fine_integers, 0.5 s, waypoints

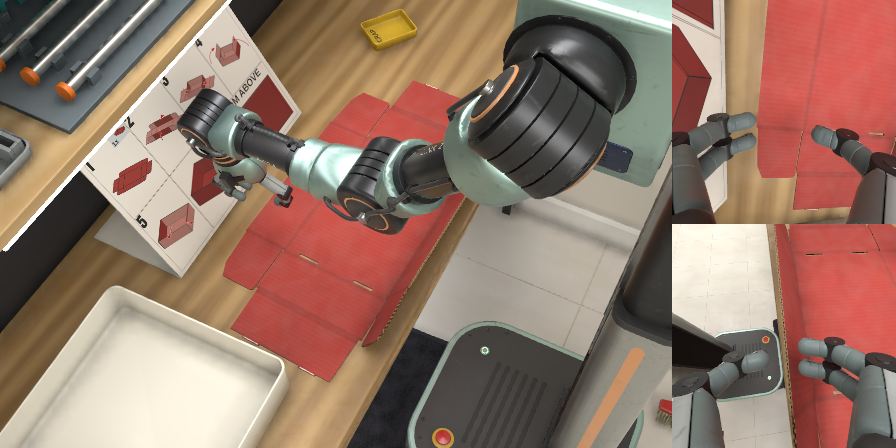R 219 -97 79, 11 65 -75, 99 -10 6, 26, tips 0 -22 130, 12 21 131, -12 21 131. L 528 95 86, -14 -19 -97, -99 -3 15, 52, tips 0 35 133, 12 -34 134, -12 -35 134. Base. Camera -25 732 1202, 31 -48 -82, -88 -47 -5
21933,-9672,7880,-19056,-17676,-7702,2620,0,-2231,12980,1152,2082,13072,-1151,2117,13082,52829,9485,8595,20978,-20080,474,5239,0,3502,13281,1151,-3429,13358,-1152,-3464,13355,0,0,0

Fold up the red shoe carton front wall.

19241,-9505,3824,-19020,-17636,-7626,2626,0,-2295,12990,1151,2105,13019,-1152,2129,13074,52836,9510,8532,20973,-20075,472,5248,0,3505,13272,1151,-3483,13372,-1151,-3493,13362,24,-10,-2
